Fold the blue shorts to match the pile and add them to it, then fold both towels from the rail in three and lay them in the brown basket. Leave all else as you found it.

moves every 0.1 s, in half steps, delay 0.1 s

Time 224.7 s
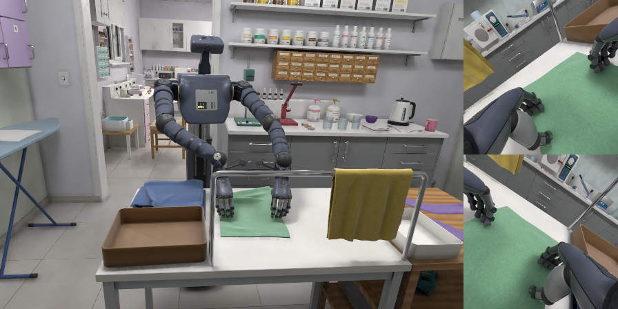C519 R505655516514599498510496401045t515517624i521576625m504577625r487577622l472579609e429581580 L550655517486599497503504600045t515484625i521423626m504423625r488423621l473421609e557584618

hold
L500502500
R500504500 L500504500
R500506500 L498506499
R502506501 L498506499
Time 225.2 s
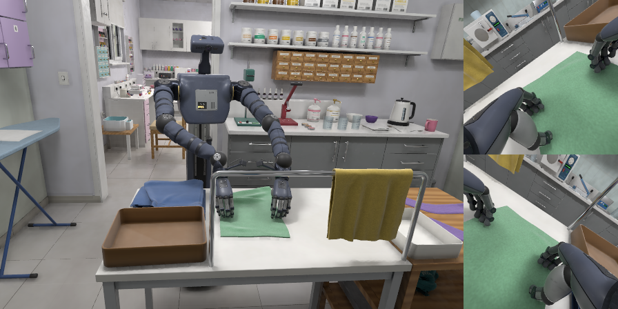C519 R505656516514599498510496401045t515517624i521576625m504577625r487577622l472579609e429581580 L550656517486599497503504600045t515484625i521423626m504423625r488423621l473421609e556584618

R502506501 L498506499
R500506500 L500506500
L500506500
hold
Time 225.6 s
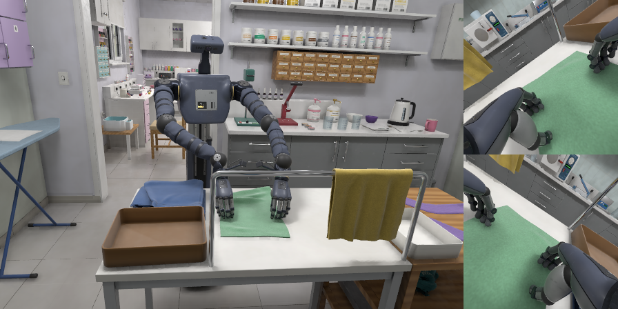C519 R505656516514599498510496401045t515517624i521576625m504577625r487577622l472579609e430582581 L550656517486599497503504600045t515484625i521423626m504423625r488423621l473421609e555584617

hold
L500506500
hold
Lt501499499
Rm499500501
Rt500505500i500496500m500496500r500495500l500495500 Lt501494500i500506500m500505500r500505500l500506500
Rm500495500 L498506499t500495500
R500506500i500496500m500495500r500495500l500495500 L498508499i500506499r500505500l500506500
Rt500505500i500496500m500495500r500495500l500495500 Lt500496500i500507499m500505500r500505500l500505500
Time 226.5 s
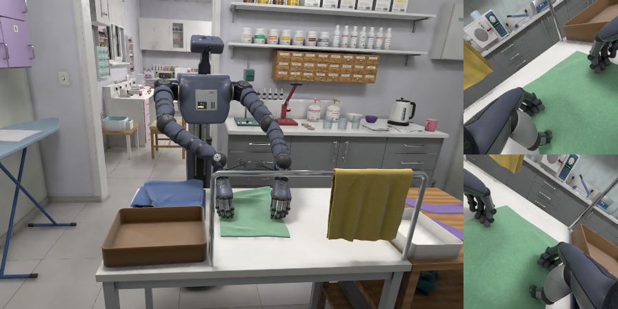C519 R505656516514599498510496401040t515519624i521574625m504574625r487574622l472575609e430582581 L550657517486599497503504600040t515481624i521427626m504426625r488426621l473425609e554584617

Rm500495500r500495500l500495500 Li500506500m500505500r500505500l500505500
R500508500t500505500i500496500m500495500r500495500l500495500 Lt500496500m500505500r500505500l500505500
Rt500505500i500496500m500495500r500494500l500495500 Lt500495500i500504500m500505500r500505500l500505500
Rt500506500m500495500r500494500l500495500 Lt500495500i500506500m500505500r500505500l500505500
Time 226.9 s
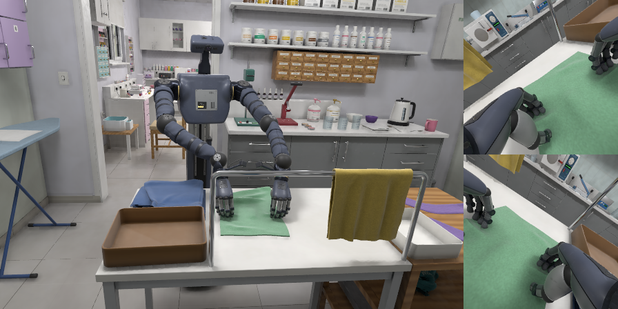C519 R505656516514599498510496401033t515522625i521570625m504570625r488569622l472570609e430582581 L550657517486599497503504600033t515480624i521434625m504430625r488431622l472430609e554584617

R501508498t500506500i500496501m500495500r500494500l501495500 L500510500t500494500m500505500r500505500l500505500
Rt500506499i500496500m500495500r500494500l501495500 Lt500494500i500505500m500505500r500505500l500505500
Rt500507499i500495500m500495500r500494500l500495500 Lt500493500i500506500m500505500r500505500l500505500
Ri501494500m500495500r500494500l500495500 Lt500493500i500506500m500505500r500505500l500505500
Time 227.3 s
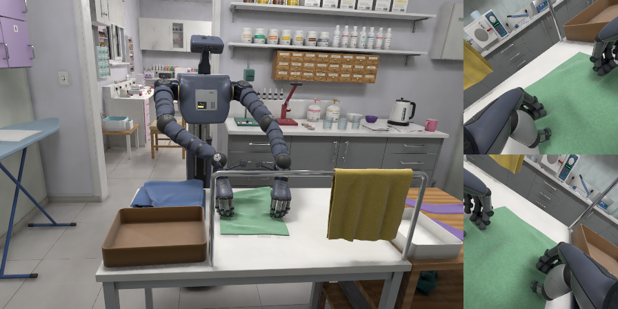C519 R505656516514599498510496401024t515526625i521566626m504564625r487563622l472564609e430582581 L550657517486599497503504600025t515478625i521439626m504436625r488437622l472436609e554584617

Rt500505500m500495500r500494499l500495500 Lt500492500i500506500m500505500r500505500l500505500
R500508500t500504500i500495500m500495500r500494499l500495500 Lt500492499i500506499m500505500r500505500l500505500
Rt500504500i500494500m500495500r500494499l500495500 L500508500t500491499i500506499m500505500r500506500l500505500
R500510500t500506500i500494500m500495500r500495500l500495500 Lt500491499i500506499m500505500r500506500l500505500
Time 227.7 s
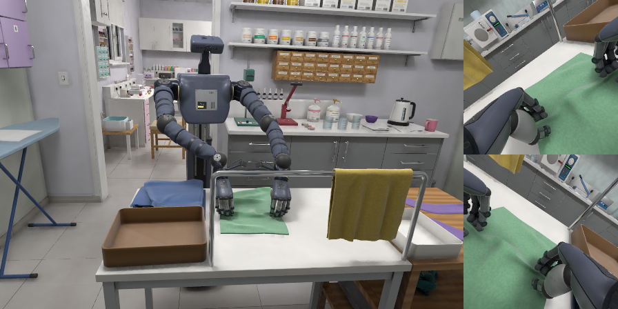C519 R505656516514599497510496401013t515531625i521559626m504558625r487555622l472557609e430582581 L550656517486599497503504600013t515473625i521447626m504442625r488443622l472443609e554584617

Rt499507500i500493500m500495500r500495500l500495500 Lm500505500r500506499l500505500
Rt499506499i500493499m500499500r500495500l500495500 L502510501t500497499i500504499m500505500r500506499l501505500
Rt499502499i500492498m500501500 Lm500506500r500505499
Rt500510497i499494498m500497499 Lm500506499
